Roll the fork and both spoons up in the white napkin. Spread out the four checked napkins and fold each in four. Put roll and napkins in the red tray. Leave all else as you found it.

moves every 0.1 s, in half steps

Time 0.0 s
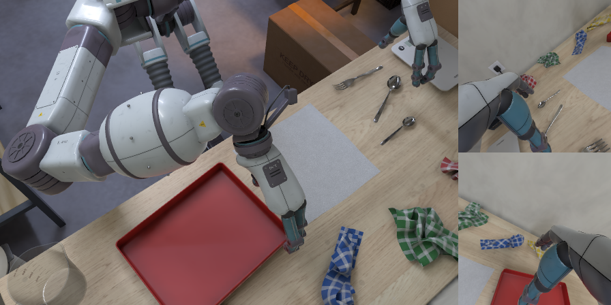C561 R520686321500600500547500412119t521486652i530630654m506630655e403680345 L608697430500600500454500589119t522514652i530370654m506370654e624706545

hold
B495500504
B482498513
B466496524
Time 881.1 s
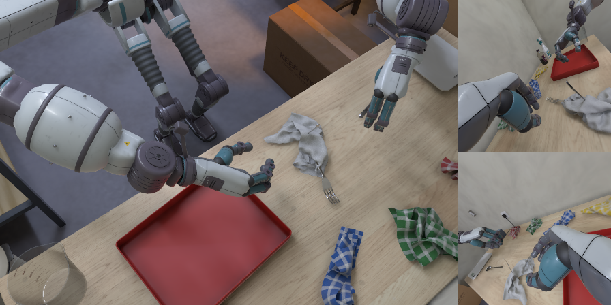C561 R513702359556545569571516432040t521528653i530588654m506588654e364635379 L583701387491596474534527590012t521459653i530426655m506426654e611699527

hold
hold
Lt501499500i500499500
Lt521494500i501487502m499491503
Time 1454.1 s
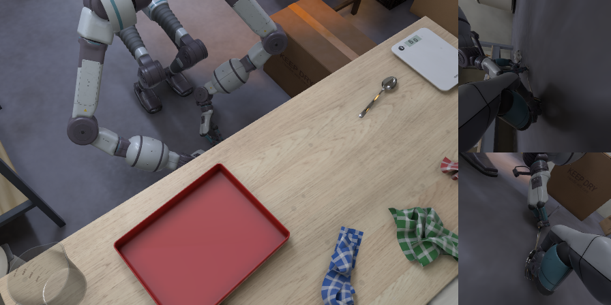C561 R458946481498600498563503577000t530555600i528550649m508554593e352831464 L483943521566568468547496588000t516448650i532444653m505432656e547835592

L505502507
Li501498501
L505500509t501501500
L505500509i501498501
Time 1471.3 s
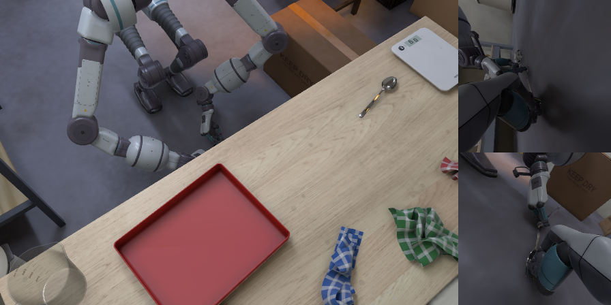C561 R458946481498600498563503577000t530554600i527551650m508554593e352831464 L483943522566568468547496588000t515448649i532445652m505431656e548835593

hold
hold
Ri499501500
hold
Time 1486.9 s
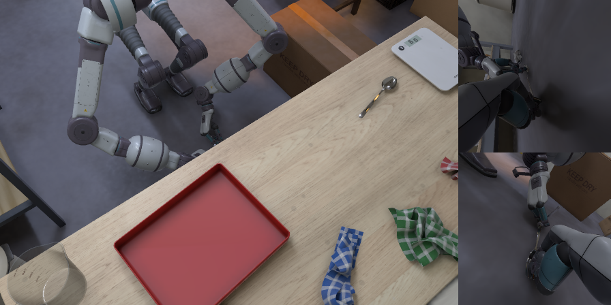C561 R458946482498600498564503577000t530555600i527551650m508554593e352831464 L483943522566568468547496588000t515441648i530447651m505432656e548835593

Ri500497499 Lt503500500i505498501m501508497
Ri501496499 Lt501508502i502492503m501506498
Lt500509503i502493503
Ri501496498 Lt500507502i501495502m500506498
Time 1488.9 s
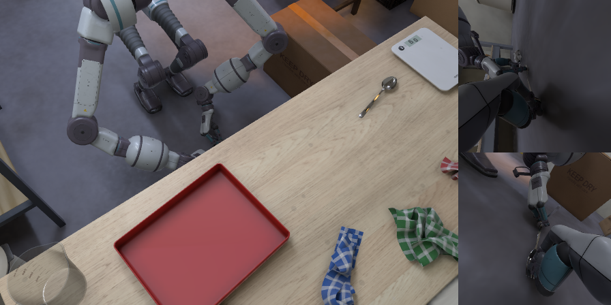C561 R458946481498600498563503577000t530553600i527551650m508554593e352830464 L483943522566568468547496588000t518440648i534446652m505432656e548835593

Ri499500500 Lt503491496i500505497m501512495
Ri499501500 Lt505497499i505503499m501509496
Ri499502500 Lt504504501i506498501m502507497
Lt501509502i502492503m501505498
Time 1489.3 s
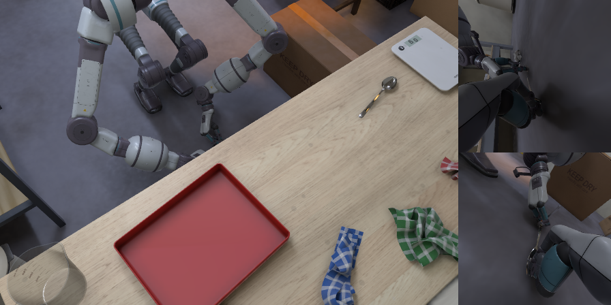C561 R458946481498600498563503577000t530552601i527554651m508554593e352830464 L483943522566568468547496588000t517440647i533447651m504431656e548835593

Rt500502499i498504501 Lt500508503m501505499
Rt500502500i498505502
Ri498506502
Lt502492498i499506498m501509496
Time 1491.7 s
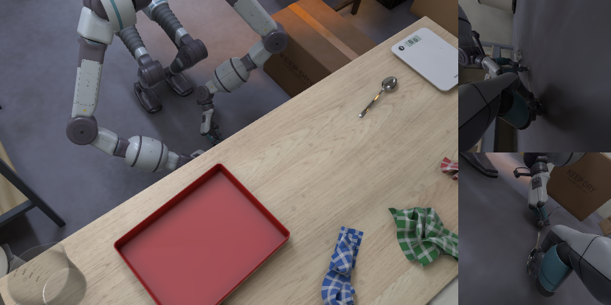C561 R458945481498600498563503577000t529553600i526558653m508554593e352830464 L483943522566568468547497588000t516443648i534445652m504432657e548834593

Rt500502499
Ri496513503 Lt501500500i500499500m501506498
Lt503487495i498508497m501509496
Ri496514503 Lt505475489i496516492m501514493
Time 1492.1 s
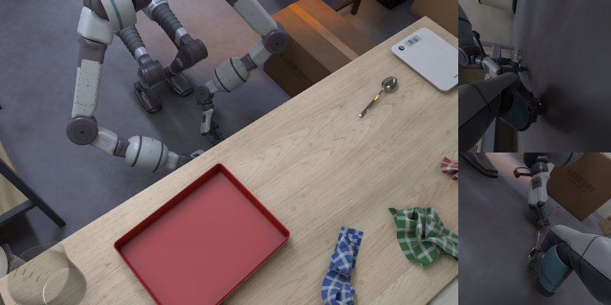C561 R458945481498600498563503577000t529553600i526558653m508554593e352830464 L484943522565568467547497588000t516447649i534443653m505433656e548834594

Lt504478491i496512494m501513494
Ri496515504 Lt503488496i502506497m502510496
Lt505496499i508502500m502507498
Lt503503500i507497501m502505498
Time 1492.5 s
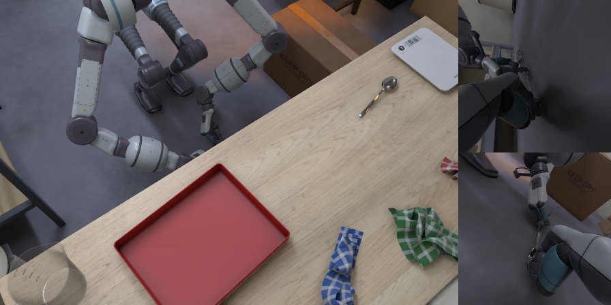C561 R458945481498600498563503577000t529554600i526559653m508554593e352830464 L484943522565568468547497588000t516441648i533447651m504433656e548834594

Lt501508502i502492503m501504499
Lt500507502
hold
Lt502493498i498505498m501507496
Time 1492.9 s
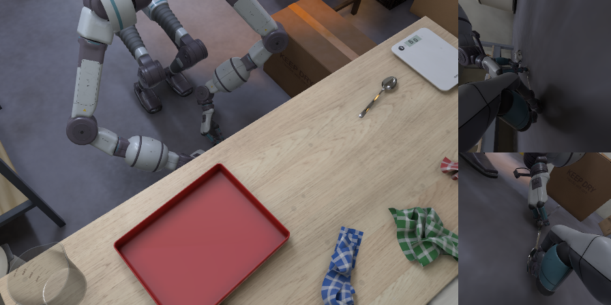C561 R458945481498600498563502577000t529554600i526559653m508554593e352830464 L484943522565568467547497588000t516448649i535440654m505432657e548834594

Lt504480493i497513495m501512494
Lt505472488i497518492m501514493
Lt503481492i495510496m501512495
Lt502490496i500506497m502509496
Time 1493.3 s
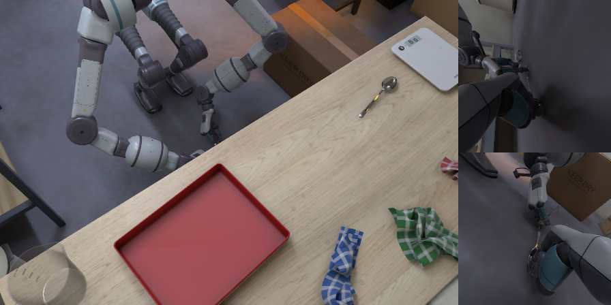C561 R458945481498600498563502577000t529554600i526560654m508554593e352830464 L483943522565568467547497588000t515440648i530446652m503434656e548834594

Lt503497498i503502499m503507497
Lt500505501i501495502m502505498
Lt499509502i501493503m501503499
hold
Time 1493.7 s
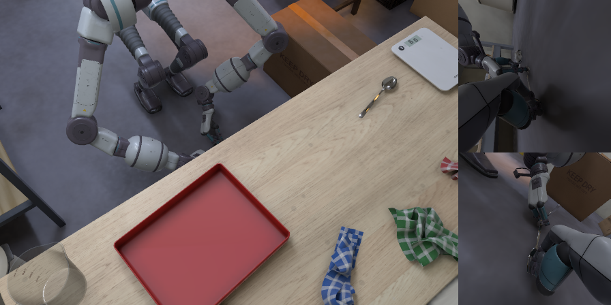C561 R458945481498600498563502577000t529554600i526560654m508554593e352830464 L484943522565568467547497588000t517442648i534444653m505433656e548834594

Ri496513503
hold
hold
Lt502492498i499505498m501507497
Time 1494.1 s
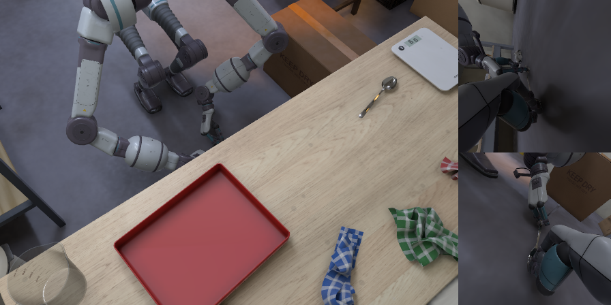C561 R458945481498600498563502577000t529554600i526560654m508554593e352830464 L484943522565568467547497588000t516448649i534441654m505433656e548834594

Lt504480493i497513494m501511495
Lt505474489i497517492m502514493
Lt503484494i497508497m501511495
Lt502494498i500503499m501508497
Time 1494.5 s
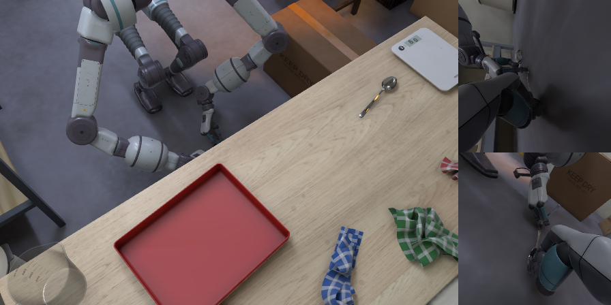C561 R458945480498600498563502577000t529554600i526560654m508554593e352830464 L484943522565568467547497588000t516440648i530446652m504433656e548834594

Lt502500500i503500500m501506498
Lt500508502i500494502m501504499
Lt500508502i500494502m501503499
Ri496511503
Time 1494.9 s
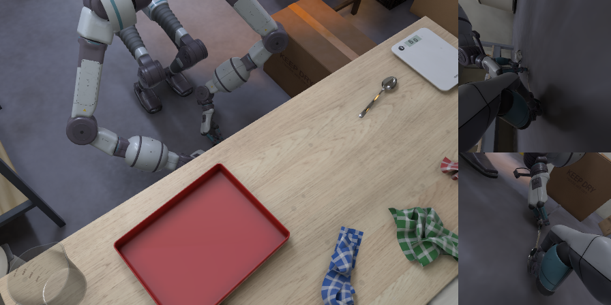C561 R458945481498600498563502577000t529554600i526561654m508554593e352830464 L484943522565568467547497588000t516443648i533445652m504434656e548834594

hold
Lt500505502i502495502
Ri496513503
Ri496514503 Lt500505501
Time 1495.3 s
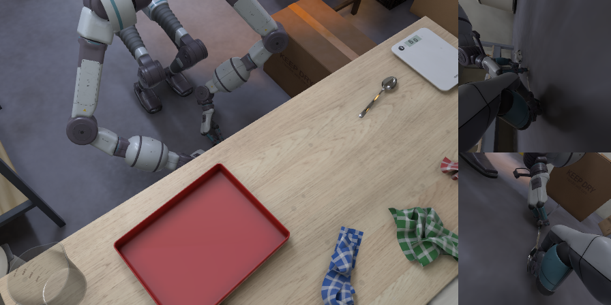C561 R458945481499600498563502577000t529555600i526561654m508554593e352830464 L484943522565568467547497588000t516445649i534442653m504433657e548834594

Lm501504498
Ri496516503 Lt500499500i499501500m501505498
Ri497509502 Lt503486495i498510496m501509496
Ri497508502 Lt504474489i497517492m501513493
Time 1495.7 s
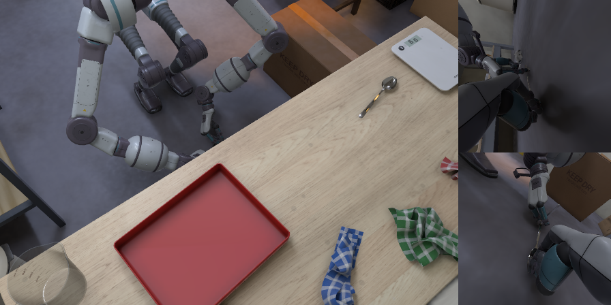C561 R458945481499600498563502577000t529555600i526563653m508554593e352830464 L484943522565568467547497588000t516446649i534443653m505434656e548834594

Ri497507502 Lt504478490i496514493m501512494
Ri498505502 Lt503488495i500508496m502509495
Ri498503502 Lt504495498i506503499m502507497
Ri499501501 Lt503502501i506498502m502504499
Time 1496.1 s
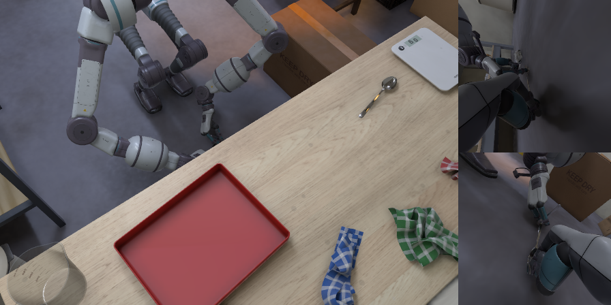C561 R458945481499600498563502577000t529555600i526561653m508554593e352830464 L484943522565568467547497588000t516442648i532447651m504433656e548834594

Ri499500501 Lt500507502i501493503m501503499
Ri499500500 Lt500507502
Ri500498499
Ri500497499
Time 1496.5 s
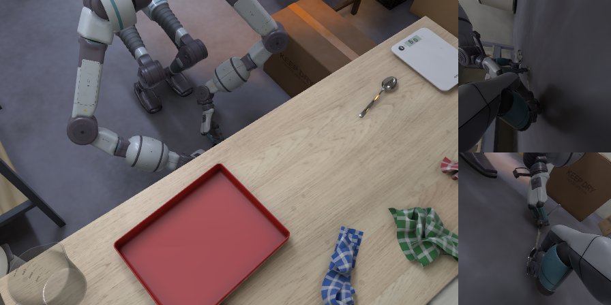C561 R458945481499600498563502577000t529555600i526558653m508554593e352830464 L484943522565568467547497588000t516447649i533441654m505433656e548834594

Ri499499500 Lt501499500i500501500m500504499
Ri500498499 Lt503486495i498509496m501509496
Ri500498499 Lt505475489i497517492m502513493
Lt504475488i498516492m502513493
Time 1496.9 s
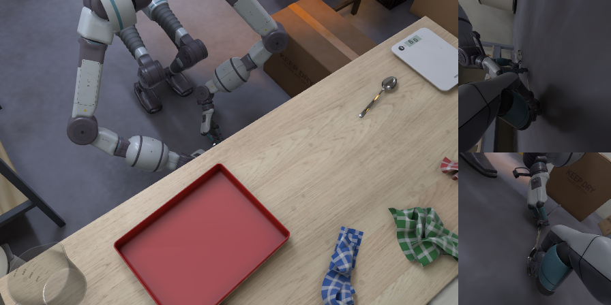C561 R458946481499600498563502577000t529555600i526557653m508554593e352831464 L484943522565568467547497588000t515443648i530444652m505434656e548834594

Ri500498499 Lt504485493i501510495m501511495
Lt505492497i506505498m501508497
Ri500497498 Lt503499500i505500501m501506498
Lt501507502i501492503m501503499
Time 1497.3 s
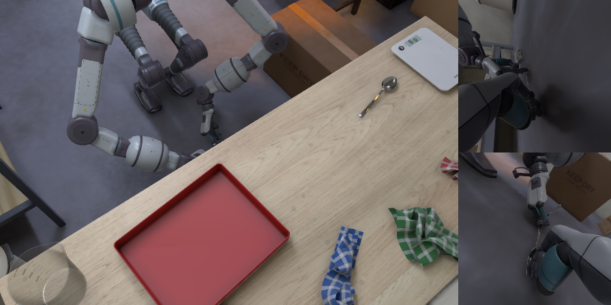C561 R458946481499600498563502577000t529555600i526557652m508554593e352831464 L484943522565568467547497588000t516441647i533448651m504433656e548834594

Ri500498499 Lt500508502i500492503
Ri499499500
Ri501494498
Ri500496498 Lt501499500i500499501m501506498
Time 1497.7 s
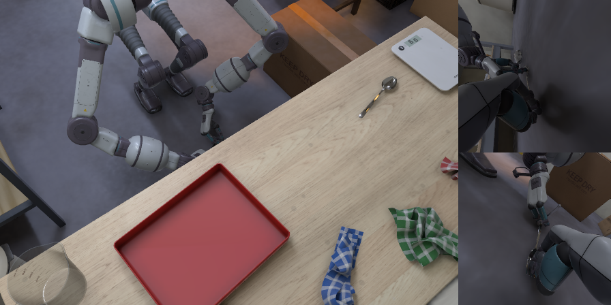C561 R458946481499600498563502577000t529555600i526556652m508554593e352831464 L484943522565568468547497588000t515449649i533442653m504431657e548834594

Ri501494497 Lt503486495i500507497m502511495
Ri501493497 Lt505474490i498517493m502515493
Ri501494498 Lt505475490i497516493
Ri501493497 Lt504486494i500509496m502512495
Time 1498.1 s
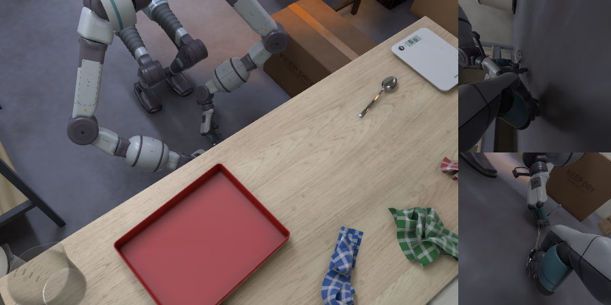C561 R459946481499600498564502577000t529555600i527555652m508554593e352831464 L483943522566568468547497588000t513441647i526444652m503433656e548834593

Ri502492496 Lt506493497i506506498m502509496
Ri502491496 Lt504500499i505500500m502507497
Lt501508502i501492503m501504498
Ri501488495 Lm501504499
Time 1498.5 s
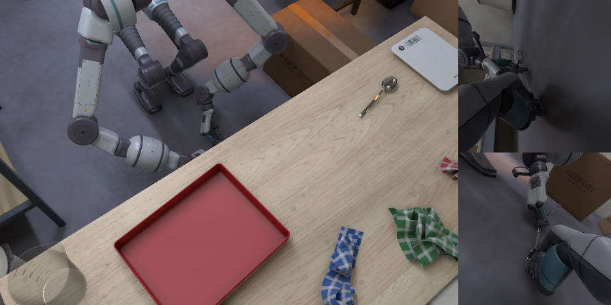C561 R459946481499600498564502577000t529555600i529553651m508554593e353831464 L483943522566568468547497588000t516443647i533447652m504432656e548835593

Ri500491495
R485528493498498502500 Lt501505502
Ri501493496 Lm501506498
Rt501502499i501495497 Lt501502501
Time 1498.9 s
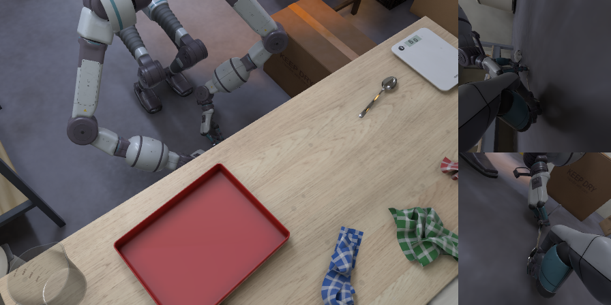C561 R458946481498600499563502577000t529551601i527553651m508554593e352831464 L483943522566568468547497588000t516448649i533443653m505431657e548834593

Ri501494497 Lt501498500i500499501m501507497
Rt500502499i501494497 Lt503486495i500507497m501511495
Lt504475489i498516493m501515493
Lt504479490i496514493
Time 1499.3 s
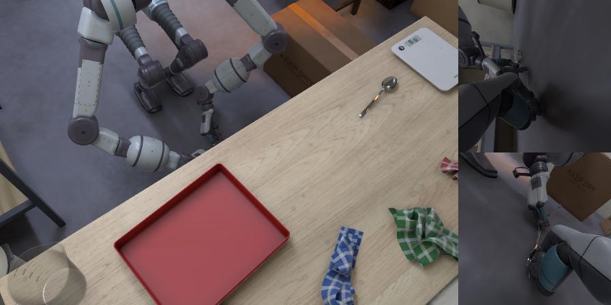C561 R458946482498600499563502577000t529554600i527552650m508554593e353831464 L483943522566568468547497588000t516441647i531445652m505432656e548835593

Lt503490496i501507497m502512495
Lt505497499i507502500m502509497
Lt503503501i506496502m501506498
Ri501495498 Lt501508502i502491503m500505498
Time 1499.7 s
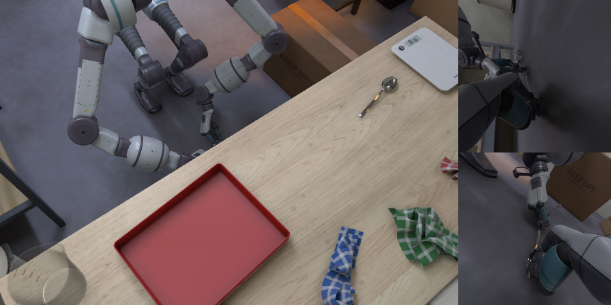C561 R458946482498600498563503577000t529554600i527551650m508554593e353831464 L483943522566568468547496588000t516442647i533447652m505432657e548835593

Lt500508502
Lm501506498
Ri500496498
Ri500496498 Lt501502501
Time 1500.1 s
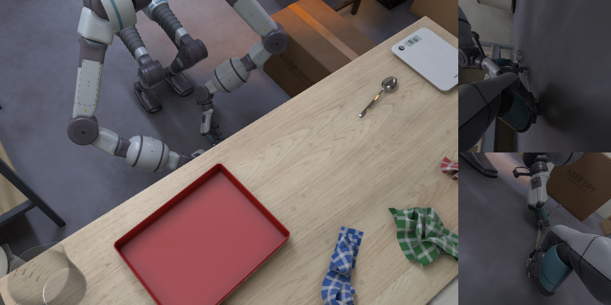C561 R458946482498600498563503577000t529554600i527552651m508554593e353831464 L483943522566568468547496588000t515448648i533445652m505431657e548835593

Ri500497498
Ri500497499
Ri500498499
hold
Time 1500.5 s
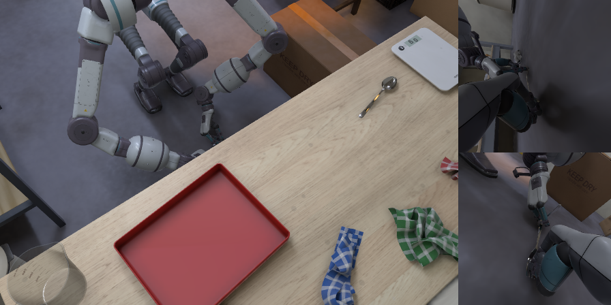C561 R458946481498600498563503577000t529553600i527553651m508554593e352831464 L483943522566568468547496588000t515448649i533445652m505431657e548835593

Ri500498498 Lt502500501i501496502
Rt501502499i499501500
Ri498502500 Lt502498500i501498501m501508497
Ri498503500 Lt502486495i499508497m501512495
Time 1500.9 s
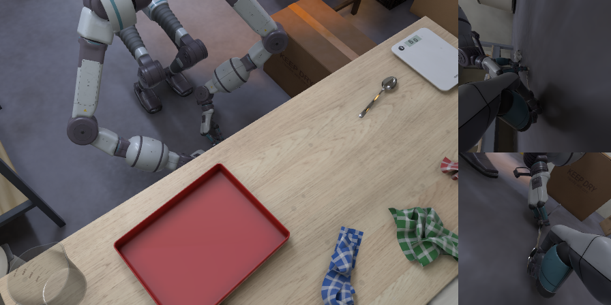C561 R458946481498600498563503578000t529551601i527554652m508554593e352830464 L483943522566568468547497588000t516448649i533441654m505431657e548835593

Rt500502500i498504501 Lt504475489i497517492m502516493
Ri498505501 Lt504475488i497515492m502516492
Lt503485493i500509496m501513494
Ri497506502 Lt505492496i507504498m500510495
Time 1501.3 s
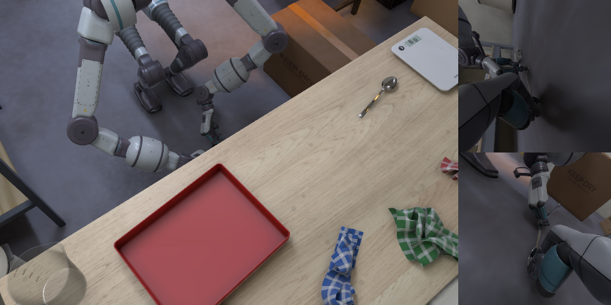C561 R458946481498600498563503578000t529551601i527555652m508554593e352830464 L483943522566568468547497588000t514441647i528446652m506432656e548835593

Ri497507502 Lt503500500i506499501m500508497
Lt501507502i502492503m500505498
Ri498504501 Lt501508502i502491503
Ri498504501
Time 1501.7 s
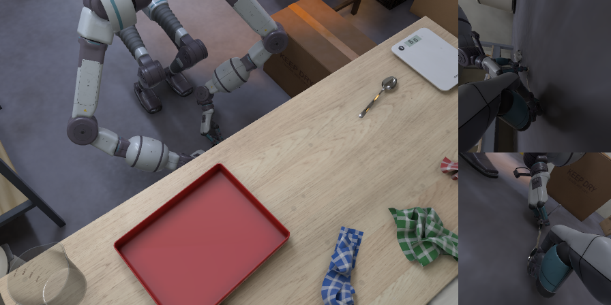C561 R458946481498600498563503578000t529552601i527555652m508554593e352830464 L483943522566568468547497588000t516444648i534445652m505432657e548835593

Ri498505501
Lt501502501m501505498
Ri497506502 Li501495502
Rt500501500i497507502
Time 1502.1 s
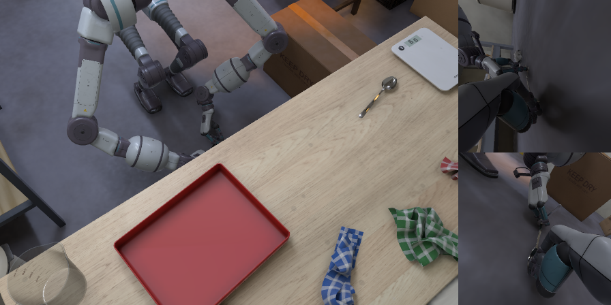C561 R458946481498600498563503578000t529552601i527555652m508554593e352830464 L483943522566568468547497588000t515448649i533444653m505432656e548834593

Ri497508502 Lt501498500i501498501m501506498
Rt500501500i497508502 Lt503485495i499509496m501511495
Lt505474490i497517492m501515493
Ri496509502 Lt505475489i497515493m501515493
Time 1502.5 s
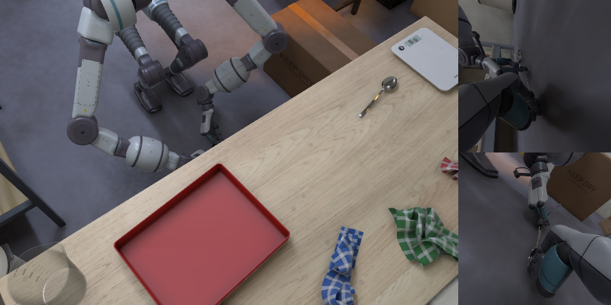C561 R458946481498600498563503578000t529551601i526556652m508554593e352830464 L483943522566568468547497588000t517443648i534446652m505433656e548834593

Ri496509502 Lt504486494i500508496m501512495
Ri496510503 Lt506492497i506505498m502510496
Lt504499500i505500500m502507497
Ri496511503 Lt501507502i501492503m501505498
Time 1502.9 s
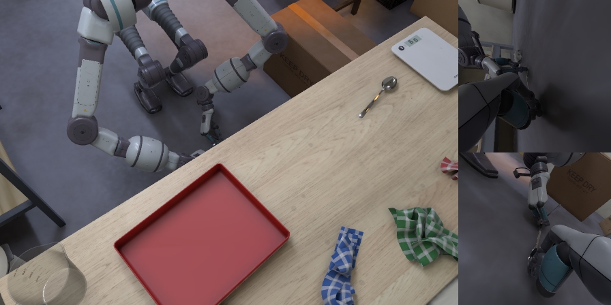C561 R458946481498600498563503578000t529552601i526556653m508554593e352830464 L483943522566568468547497588000t516441647i533448651m505432656e548834593

Rt501502500i496512503 Lt501508502m500504498
Rt501502499i495513503
hold
Lm501505499
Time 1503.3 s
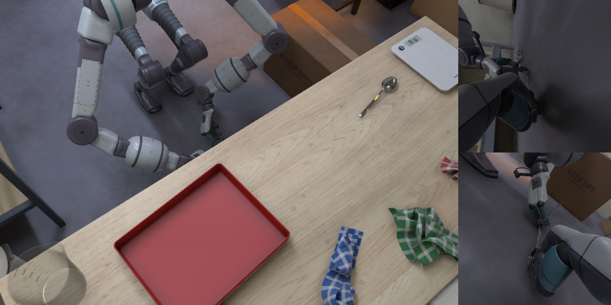C561 R458946481498600498563503578000t529553601i526557653m508554593e352830464 L484943522565568468547497588000t516447649i533443653m504432656e548834594

hold
Ri495513503 Lm501506498
hold
Lt501501501
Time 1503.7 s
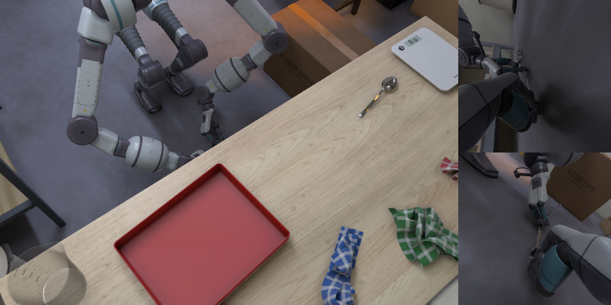C561 R458946481498600498563503578000t529553601i526558653m508554593e352830464 L484943522565568467547497588000t516448649i533443653m505432656e548834594

Ri495514503
hold
Ri495515504
Lt502500500
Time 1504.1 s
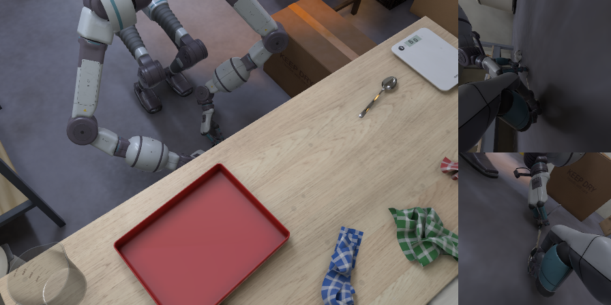C561 R458945481498600498563503578000t529553600i526558653m508554593e352830464 L484943522565568467547497588000t516448649i533443653m505432656e548834594

Li500498501
Ri495514503
hold
hold
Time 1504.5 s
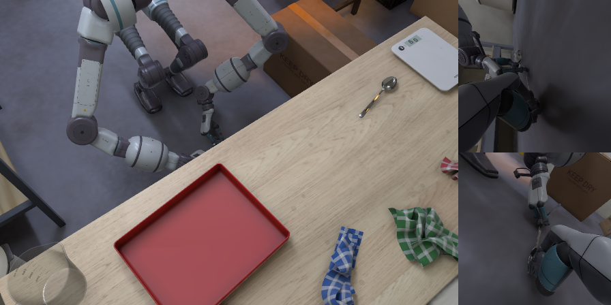C561 R458945481498600498563503578000t530554600i526560654m508554593e352830464 L484943522565568467547497588000t517448649i533441654m505433656e548834594

hold
hold
Li500499500
Lt502500501i500499500m501505498
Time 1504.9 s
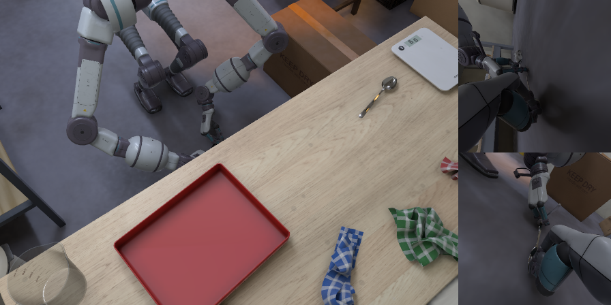C561 R458945480498600498563502578000t530554600i526560654m508554593e352830464 L484943522565568467547497588000t517448649i533442653m505433656e548834594

Li500499500
hold
hold
hold
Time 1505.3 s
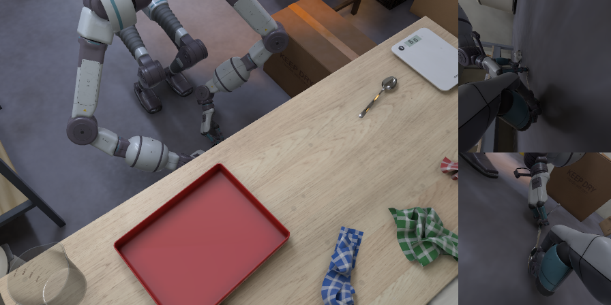C561 R458945480498600498563502578000t530554600i526560654m508554593e352830464 L484943522565568467547497588000t516448650i532443653m506433656e548834594

hold
Ri495513503 Lt501500500
hold
Li501498501
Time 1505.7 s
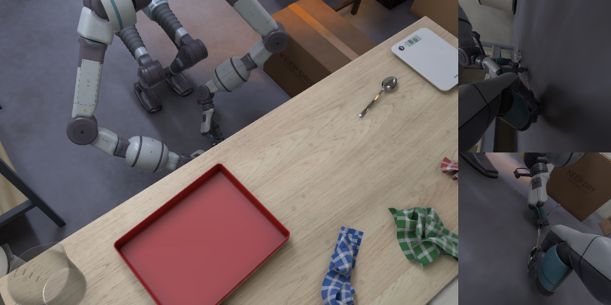C561 R458945481498600498563502578000t530554600i526560654m508554593e352830464 L484943522565568467547497588000t516448650i532443653m506433656e548834594

hold
Ri495512503
hold
Ri496511502
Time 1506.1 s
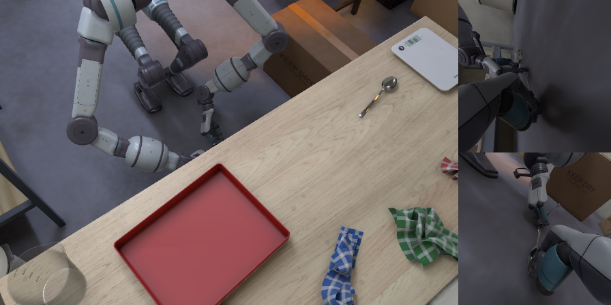C561 R458945481498600499563502578000t530554600i526560654m508554593e352830464 L484943522565568467547497588000t516448650i533442653m506433656e548834594

Ri495513503
Ri496511503
Lt502500500
Ri495514503 Li500499500
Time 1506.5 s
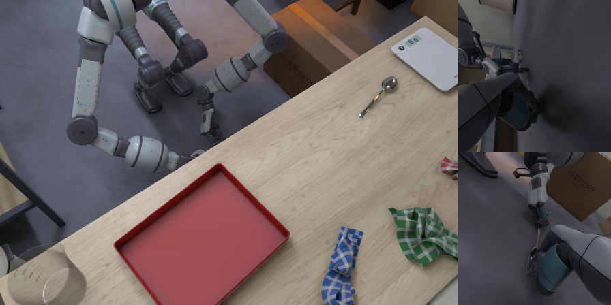C561 R458945481498600499563502578000t530554600i526560654m508554593e352830464 L484943522565568467547497588000t516448650i533442653m506433656e548834594

Ri496512503
Ri496511503
hold
Ri496510502
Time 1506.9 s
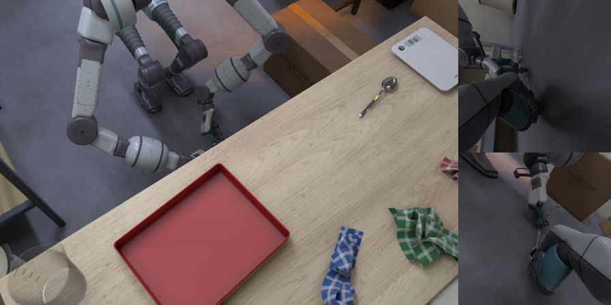C561 R458945481498600499563502578000t530554600i526560654m508554593e352830464 L484943522565568467547497588000t517448650i532443653m506433656e548834594

Ri496512503
Ri496510503 Lt501500500
Ri495515504 Li501498501
Ri496511503
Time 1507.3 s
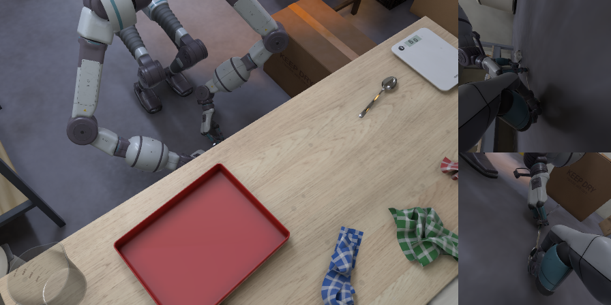C561 R458945481498600498563502578000t530554600i526560654m508554593e352830464 L484943522565568467547497588000t516448650i533443653m506433656e548834594

Ri496509502
hold
R490532501
hold
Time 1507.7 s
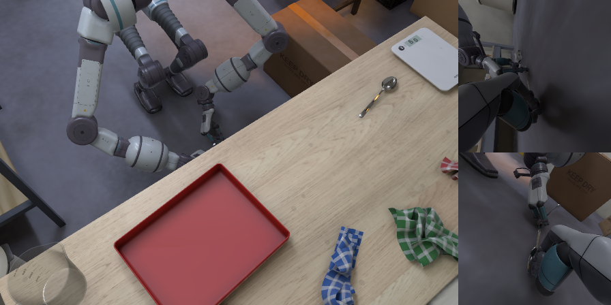C561 R458945480498600498563502578000t530554600i526560654m508554593e352830464 L484943522565568467547497588000t516448650i533442653m506434656e548834594

Ri496510502
hold
hold
Ri496511503 Lt502499500i500499500
